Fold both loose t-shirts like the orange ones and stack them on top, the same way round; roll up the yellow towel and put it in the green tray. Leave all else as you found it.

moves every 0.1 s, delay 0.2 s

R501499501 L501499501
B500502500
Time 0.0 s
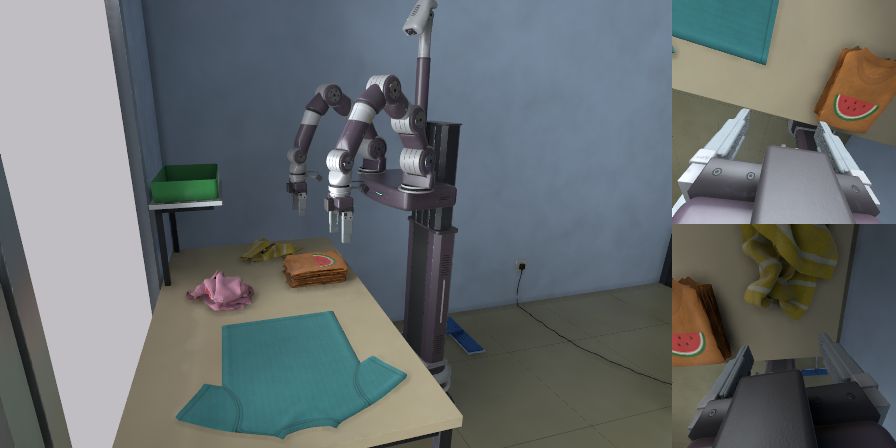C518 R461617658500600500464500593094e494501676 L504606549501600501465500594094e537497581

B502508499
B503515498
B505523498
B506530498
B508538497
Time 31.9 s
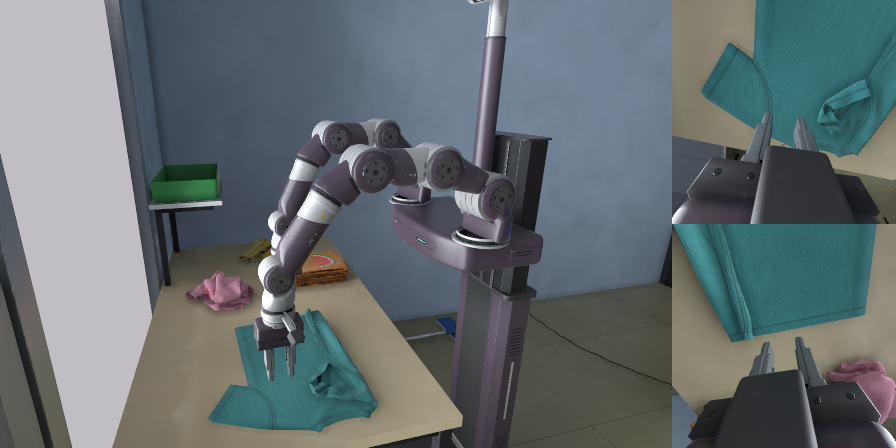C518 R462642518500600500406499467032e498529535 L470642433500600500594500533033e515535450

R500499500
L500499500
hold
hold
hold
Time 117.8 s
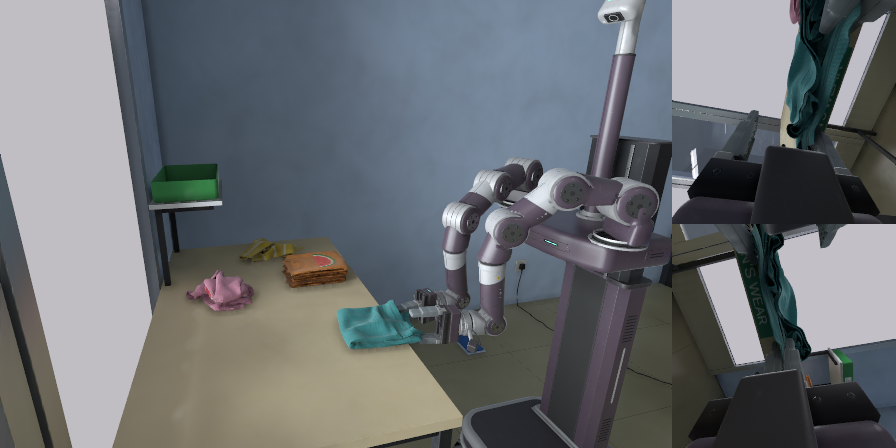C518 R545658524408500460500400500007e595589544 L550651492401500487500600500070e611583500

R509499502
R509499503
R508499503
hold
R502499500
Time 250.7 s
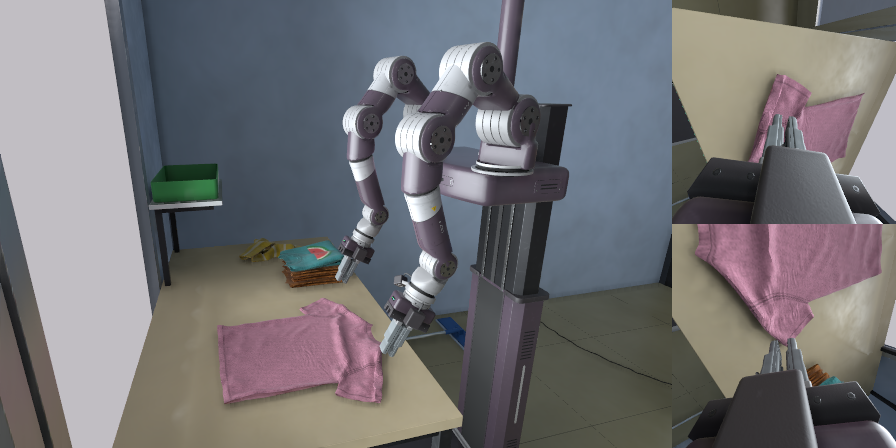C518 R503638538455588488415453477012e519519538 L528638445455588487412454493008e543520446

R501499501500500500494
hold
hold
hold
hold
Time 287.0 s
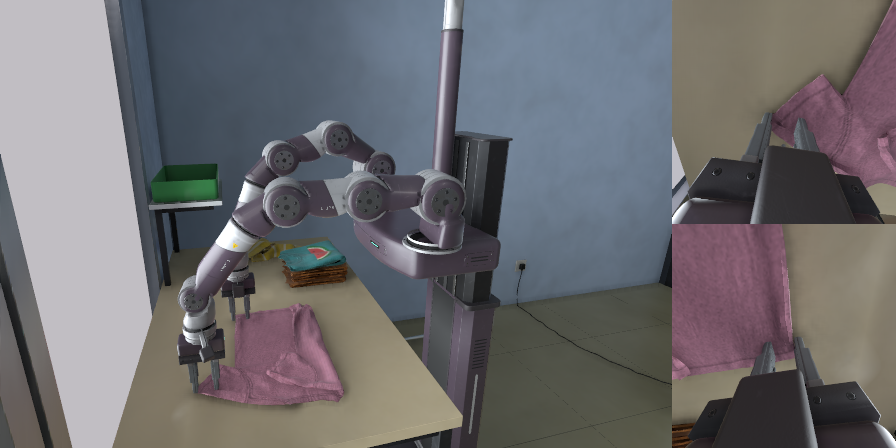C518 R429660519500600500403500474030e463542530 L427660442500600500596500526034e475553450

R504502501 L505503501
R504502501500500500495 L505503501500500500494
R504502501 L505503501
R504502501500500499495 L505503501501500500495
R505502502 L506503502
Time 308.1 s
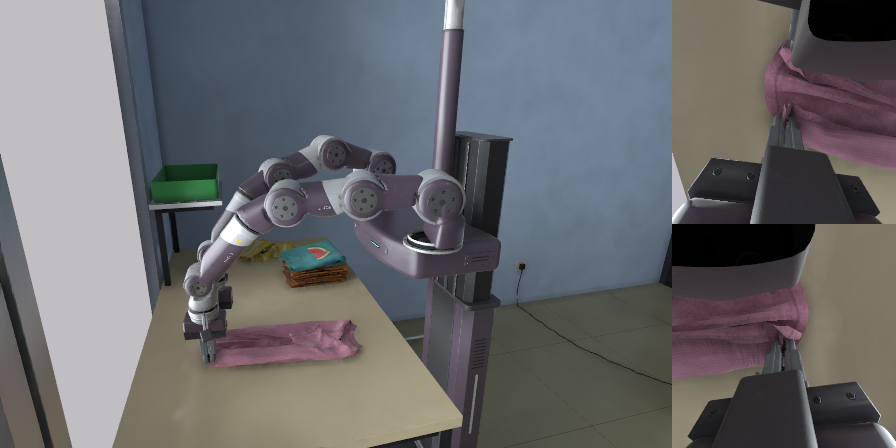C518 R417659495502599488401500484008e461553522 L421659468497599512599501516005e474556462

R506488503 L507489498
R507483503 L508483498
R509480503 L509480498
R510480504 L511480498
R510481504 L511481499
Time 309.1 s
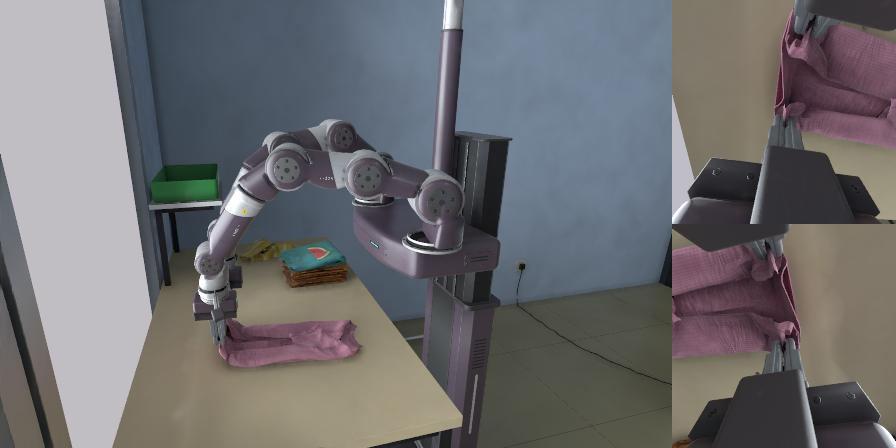C518 R425644498502599488401500484007e465535524 L430645467498599512599500516005e476536461

R526481504 L527481505
R528481505 L529481505
R528483505 L528482505
R519489503 L518488503
hold
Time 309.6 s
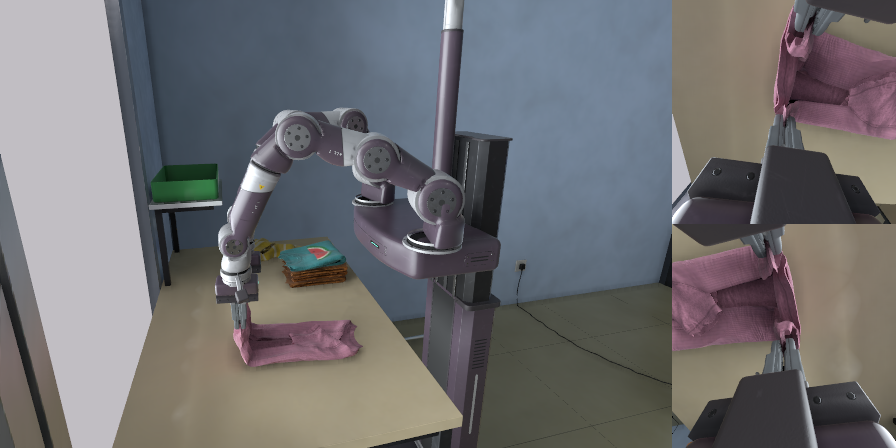C518 R440634500501599488401499484007e474519525 L445634469497599512599501516005e483518463

L501500500
R500500500
R501499500
hold
R502498500
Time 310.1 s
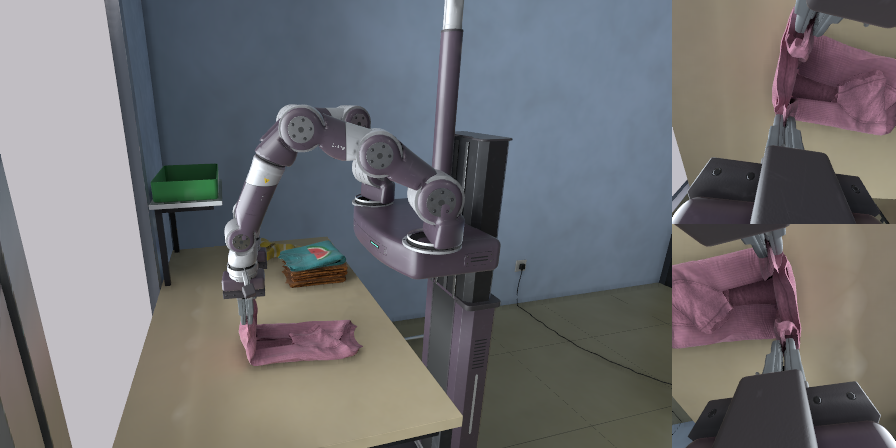C518 R442633500502599488401500484007e475518525 L446633470498599512599500516005e484517463

hold
L501499500
hold
hold
hold
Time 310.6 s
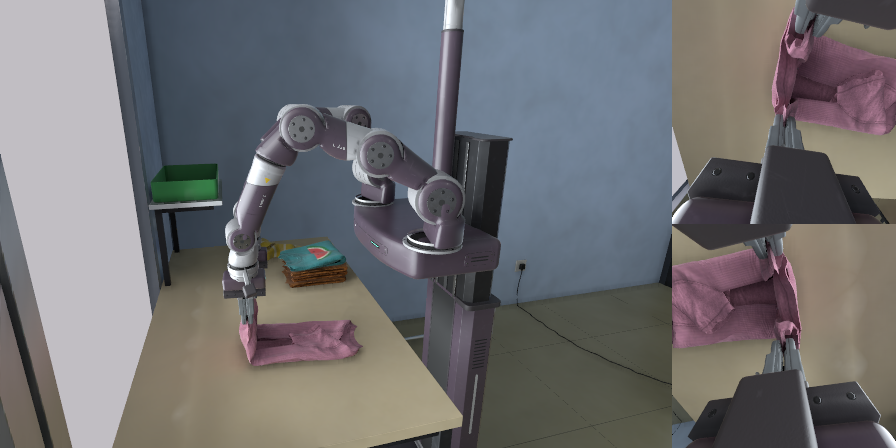C518 R442633500502599488401500484007e475518525 L446633470498599512599500516005e484516463

B496500500
B485502500
B471504500
B457505500
B448506500
B444507500
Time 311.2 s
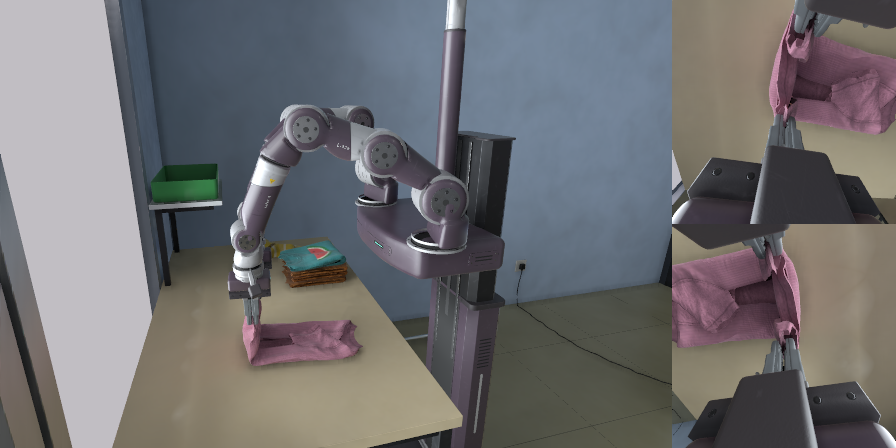C518 R449633501503599488401501484007e487517527 L454633471499599512599499516005e496516465

B446507500
B452506500
B463504500
B478503500
R498500500
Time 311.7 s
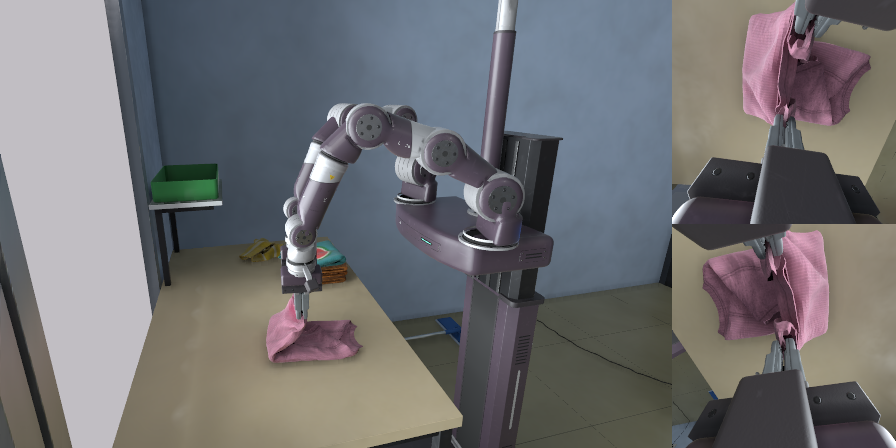C518 R477632505502599488401500484007e509518530 L481632475498599512599500516005e518516468

hold
hold
hold
hold
hold
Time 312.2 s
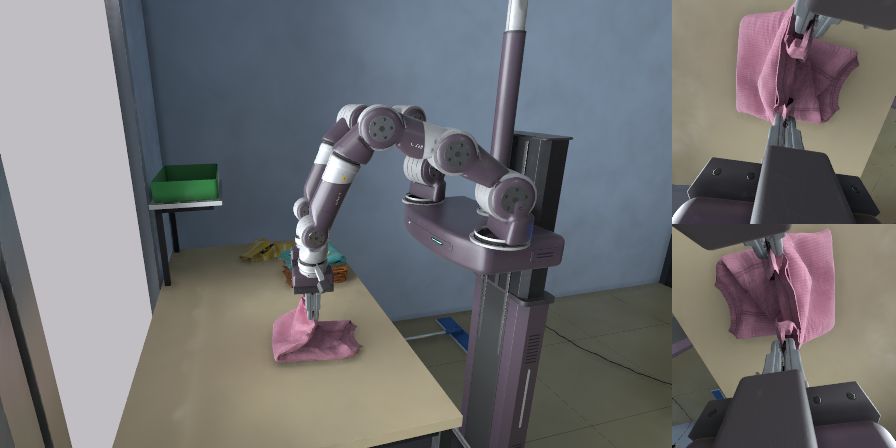C518 R481633505502599488401500484007e515518531 L486633475498599512599500516005e524517468

hold
hold
R505502499501500504500 L505502500497500503500
R510505499502501508500 L511504500493499507500
R514506500503501509500 L515506500492499509500
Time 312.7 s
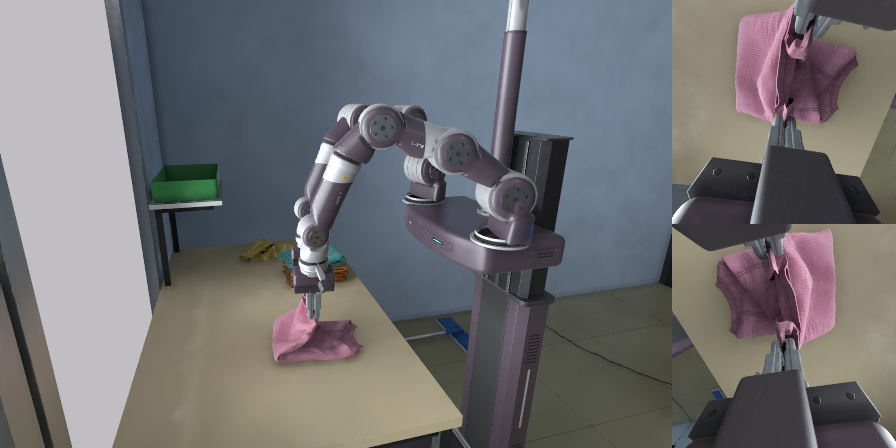C518 R482632506502599488401500484007e515518531 L486633475498599512599500516005e524516469

R516507500502500509500 L516508500493500508500
R518511500499500508500 L517510501496500507500
R519513501497500506500 L519513503499500507500
R520515502496500505500 L520515503500500507500
R520516502495500505500 L520515503501500507500
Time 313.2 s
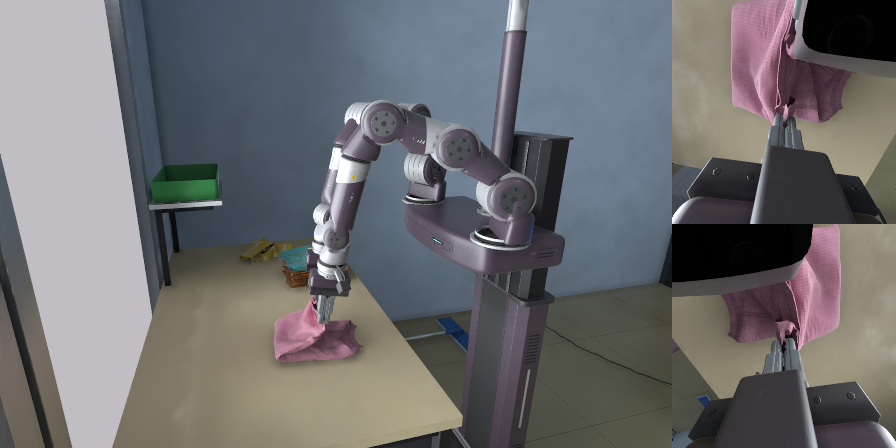C518 R489637505487599491402486485007e520517527 L493637475485599501598515516005e525515473

R518515503496500504495e501510494 L518514502501500506500
R516513502497500503500e500510493 L516513502500500504500
R514512502498500503500e499510494 L513513501500500504500
R513513502497500503500e500512494 L513513501500500504500
R511511501497500502500 L512512501501500504500
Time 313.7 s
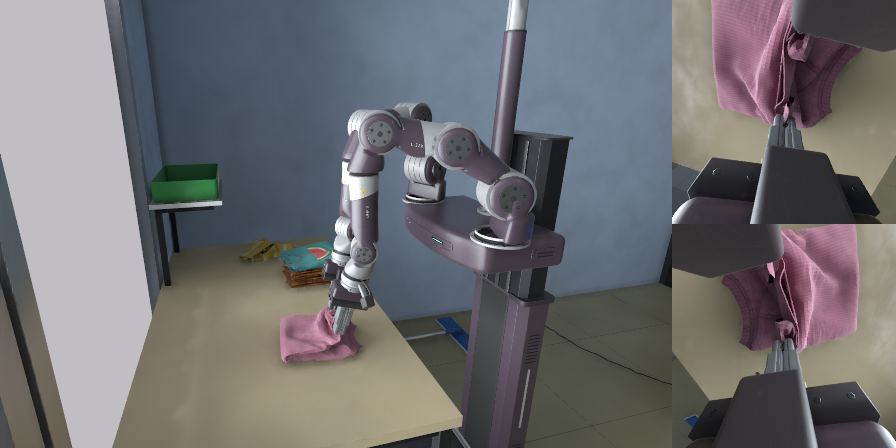C518 R499646506479596484404476486004e522523523 L503646476473596502595526516005e524522475

R510511502498500502500 L510511502501500503500
R508510502497500503500 L508510501500500503500
R506509502 L506509501500500504500
R504505501498500501500 L504505501
hold
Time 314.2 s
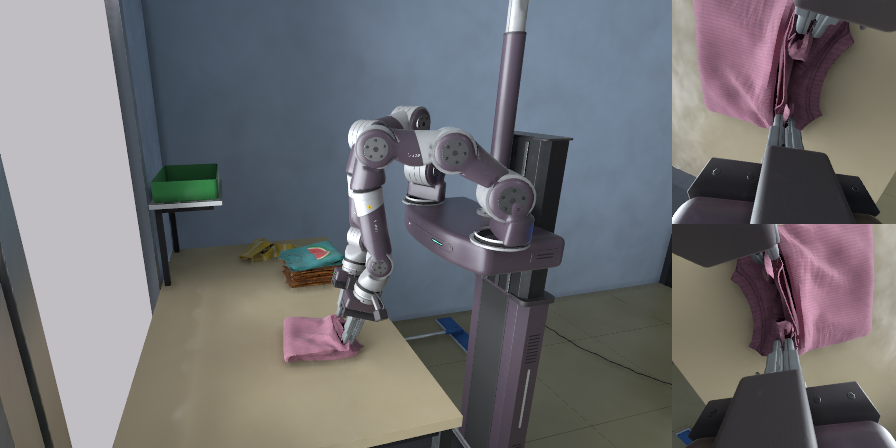C518 R503652507474595480405472487004e522528521 L508652477468595503594531516005e522529476

hold
hold
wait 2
R499500500 L499501500
hold
R500500500
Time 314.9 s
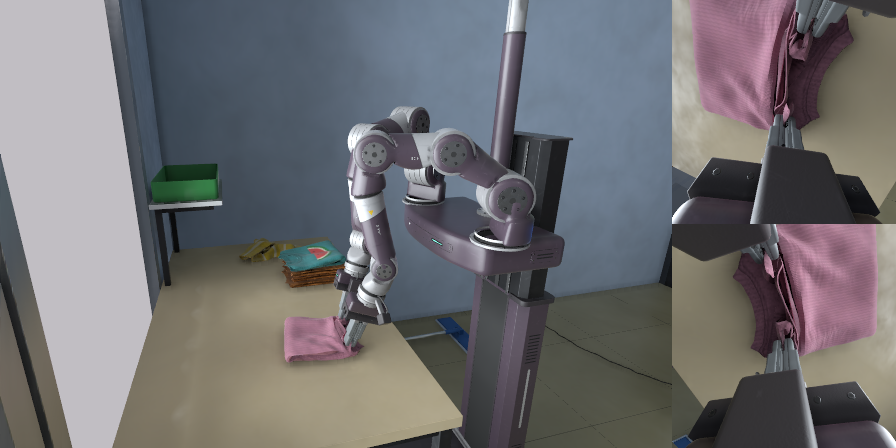C518 R504653507474594478405471488004e522530521 L509653477466594503593533517005e522531476

hold
L501499500
hold
R503501501502500498500 L503501500500500497500
R505502501504500496510 L504502501500500494510
R504501501504500496505 L504501501499500495504
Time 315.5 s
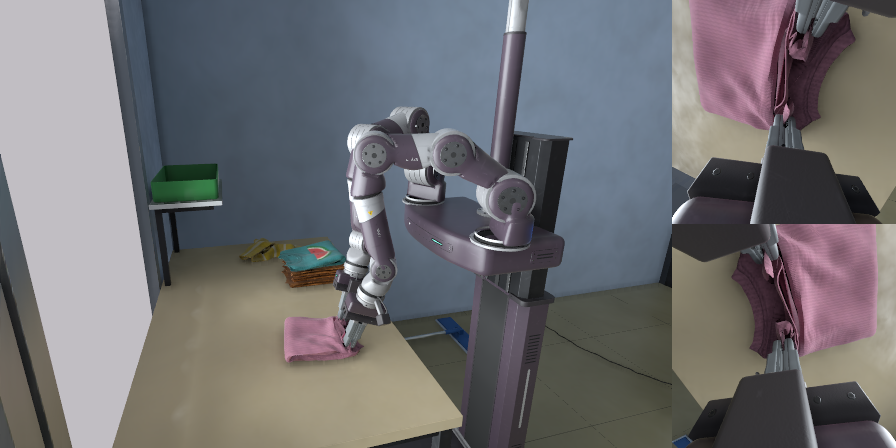C518 R504654507474594479405471488004e522530521 L509654477466594503593533516005e522531476

R503500500503500497500 L504500501499500496508
R503499500502500498500 L503499501500500496500
R504499501502500498508 L503499501500500496500
R505499501502500497500 L505499501500500497500
R507500501502500497500 L507500501500500497500
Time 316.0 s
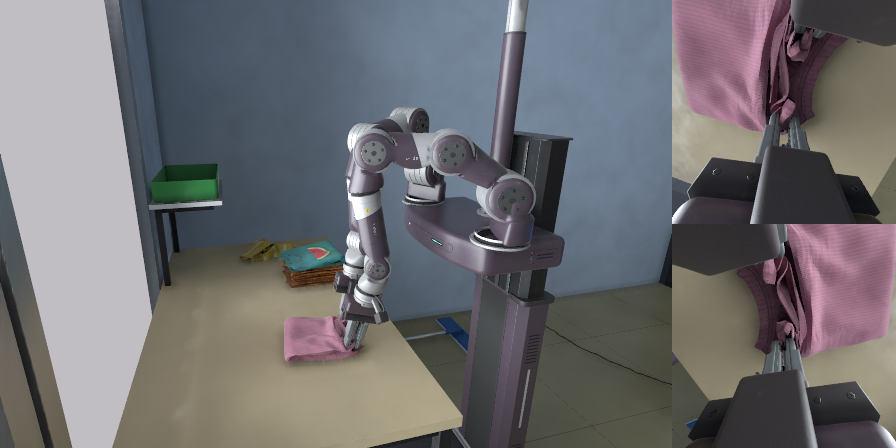C518 R506655507480597485403478486016e522529520 L510655477476597502596524516016e522530476

R509500502502499497500 L509500502500500496500
R511500502502500497500 L512500503500500496500
R513500502502500497500 L513500503499500497500
R514500503502500497503 L514501503499500496503
R513500503503500497500 L513501502500500496500
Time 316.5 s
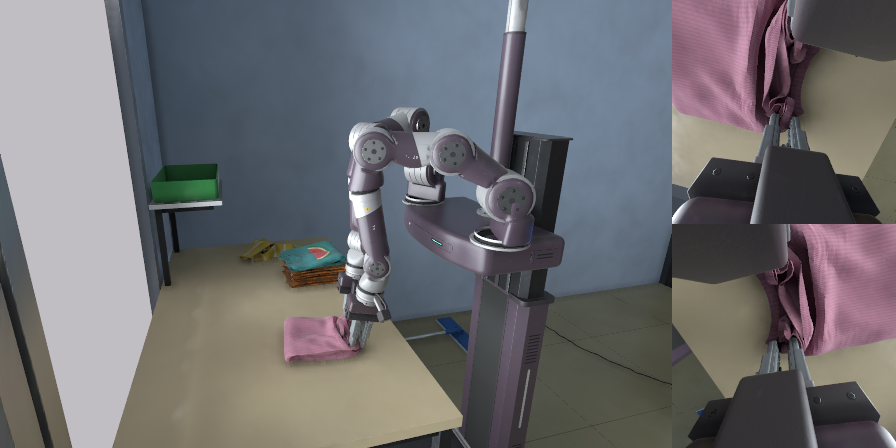C518 R510655508486598488402484485016e523529519 L515655478481598502597518516016e522529477

R512501502503500497500 L512500502500500496500
R509501501502500497500 L509500501500500496500
R506499502502500497495 L506499500500501497496
R503493502501500499500 L503494500
R500486501499500501496 L501487499500500501496
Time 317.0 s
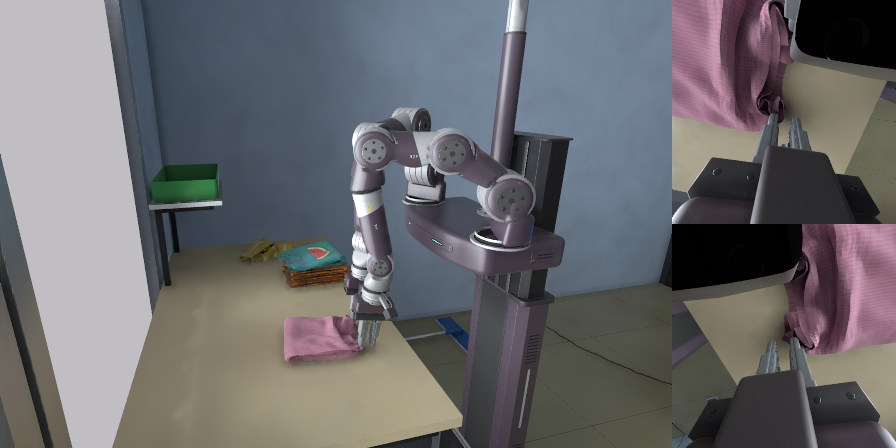C518 R516655509492599493402491485014e525529517 L521655479489599502598511516014e522529479

R498479501498500502500 L499479498500500502500
R498476502 L498475498500500503500
R499484502 L499483499
R500494501500500500500
hold
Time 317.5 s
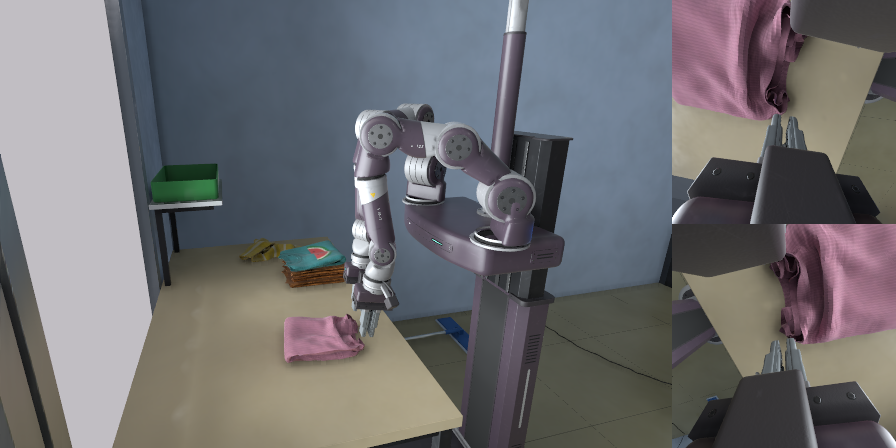C518 R515646510490599491402489485010e527521520 L520646478486599502598514515010e525521478

hold
R484500498500500501503 L484500499500500500503
R469501496500500502497 L469500499500500501497
R465502496499500502500 L464502498500500502500
R468503497499500502495 L467503498500500502489
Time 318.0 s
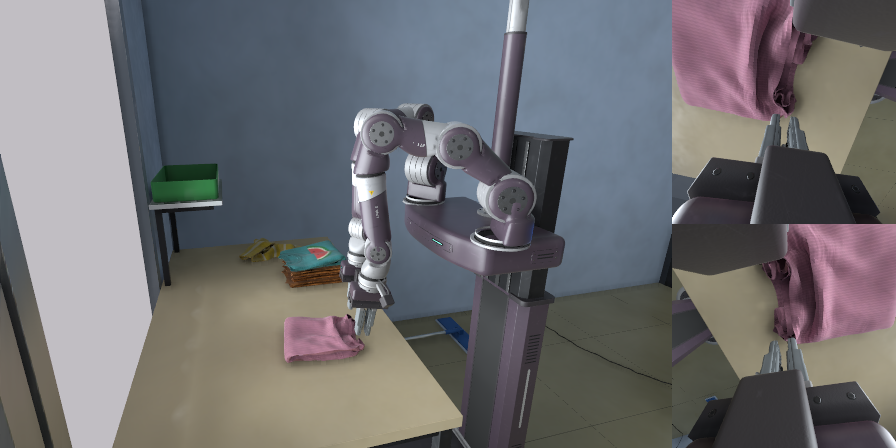C518 R508646509489599491402487485003e524521521 L513646478486599502598514516011e525520476

R474504498500500502500 L474503499500500502500
R480504498500500502500 L481505499
R485506498e490508499 L485506498
R488509498e488510497 L489508498
R489512498500500501500e489512496 L491512498500500501500
